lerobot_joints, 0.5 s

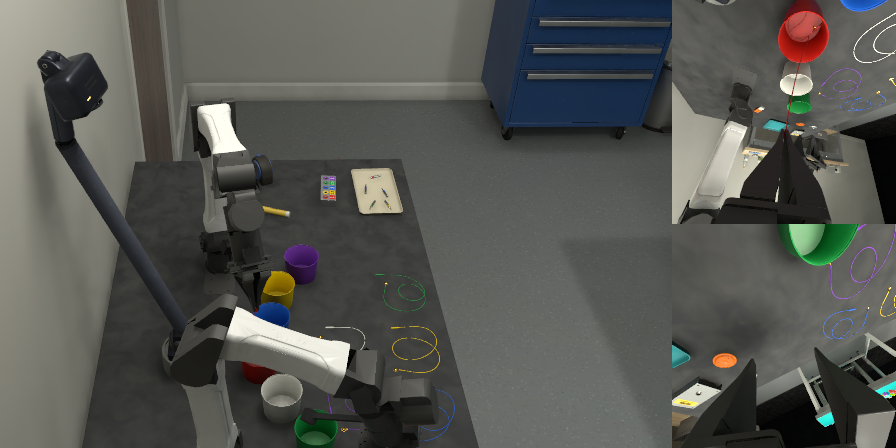R joints -13 -5 110 57 77 2, 343 -325 120, 34 15 -93, 18 96 22, 75. L joints 78 -4 93 52 93 1, 141 -54 216, 18 -60 -78, 97 24 3, 3. Camera 146 -1121 1279, 10 77 -63, 99 -9 5
{"right_j1.pos": -13.1, "right_j2.pos": -5.0, "right_j3.pos": 110.2, "right_j4.pos": 56.8, "right_j5.pos": 77.0, "right_j6.pos": 1.9, "right_grip.pos": 100, "left_j1.pos": 78.3, "left_j2.pos": -4.3, "left_j3.pos": 93.1, "left_j4.pos": 52.3, "left_j5.pos": 92.9, "left_j6.pos": 0.6, "left_grip.pos": 4}

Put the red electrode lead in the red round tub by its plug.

{"right_j1.pos": -13.1, "right_j2.pos": -5.0, "right_j3.pos": 110.2, "right_j4.pos": 56.8, "right_j5.pos": 77.0, "right_j6.pos": 1.9, "right_grip.pos": 100, "left_j1.pos": 77.5, "left_j2.pos": 5.6, "left_j3.pos": 99.2, "left_j4.pos": 51.0, "left_j5.pos": 91.6, "left_j6.pos": 0.6, "left_grip.pos": 0}
